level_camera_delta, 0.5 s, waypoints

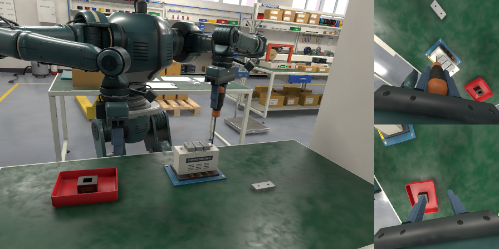R -157 287 581, 1 100 0, 35 0 -94, 52. L 115 215 793, 0 100 1, -60 1 -80, 29. Base. Camera 470, 3 35 94, 100 -8 0

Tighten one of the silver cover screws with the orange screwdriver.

R500500500500500500500 L500507500500489500472 B500500500
